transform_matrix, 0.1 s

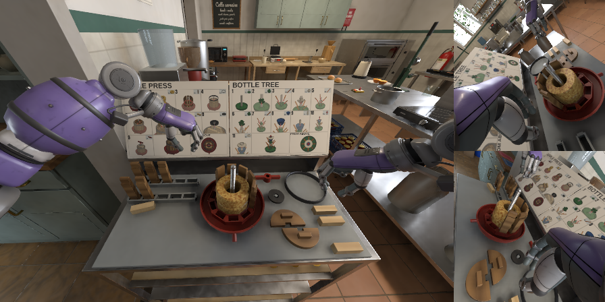R 325 -344 198, 0 0 -100, 82 58 0, 22, tips 15 28 124, 24 65 125, 6 65 125, -10 40 66. L 527 25 242, 15 -1 -99, 1 100 -1, 22, tips 14 -29 124, 24 -65 125, 6 -65 125, -10 -40 66. Base. Head -12 38. Camera 136 -18 518, 77 -16 -61, -21 -98 0
right matrix: -0.577 0.817 -0.001 0.325 0.817 0.577 0.003 -0.344 0.003 0.001 -1.000 0.198; gripper: 0.022; thumb: 0.015 0.028 0.124; index: 0.024 0.065 0.125; middle: 0.006 0.065 0.125; ring: -0.010 0.040 0.066
left matrix: -0.989 0.009 0.146 0.527 0.008 1.000 -0.008 0.025 -0.146 -0.007 -0.989 0.242; gripper: 0.022; thumb: 0.014 -0.029 0.124; index: 0.024 -0.065 0.125; middle: 0.006 -0.065 0.125; ring: -0.010 -0.040 0.066
base: 0.000 0.000 0.000
head: -0.210 0.662

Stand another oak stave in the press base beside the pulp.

right matrix: -0.577 0.817 -0.001 0.325 0.817 0.577 0.002 -0.344 0.003 0.000 -1.000 0.198; middle: 0.006 0.064 0.125; ring: -0.010 0.040 0.065
left matrix: -0.906 -0.411 0.099 0.548 -0.410 0.912 0.036 0.067 -0.105 -0.008 -0.994 0.230; thumb: 0.015 -0.029 0.124
head: -0.208 0.663
